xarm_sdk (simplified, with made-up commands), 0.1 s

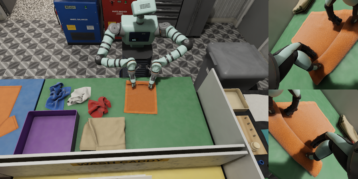R 524 -71 827, -19 3 -98, 98 4 -19, 27, tips 13 20 104, 17 59 105, 3 59 105. L 540 79 826, -19 3 -98, -94 27 19, 27, tips 13 -20 104, 18 -59 105, 3 -59 105. Base. Camera 1381 -171 1953, -58 8 -81, 6 100 5
right.set_servo_cartesian([523.6, -70.7, 827.3, -169.2, -1.9, 92.2])
right.set_gripper_position(287)
right.move_thumb(12.8, 19.5, 104.4)
right.move_index(17.3, 59.2, 105.4)
right.move_middle(3.3, 59.4, 105.3)
left.set_servo_cartesian([540.2, 78.6, 826.1, 169.1, -1.5, -105.7])
left.set_gripper_position(288)
left.move_thumb(12.9, -19.5, 104.2)
left.move_index(18.0, -59.4, 105.4)
left.move_middle(3.0, -59.4, 105.1)
base.move(0.0, 0.0, 0.0)

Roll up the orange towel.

right.set_servo_cartesian([529.4, -71.6, 828.5, -174.2, -1.0, 92.4])
right.set_gripper_position(350)
right.move_thumb(12.9, 16.3, 104.4)
right.move_index(17.3, 62.1, 105.3)
right.move_middle(3.3, 62.3, 105.3)
left.set_servo_cartesian([545.0, 77.4, 826.4, 173.7, -1.1, -105.8])
left.set_gripper_position(352)
left.move_thumb(12.9, -16.5, 104.3)
left.move_index(18.0, -62.5, 105.4)
left.move_middle(3.0, -62.5, 105.1)
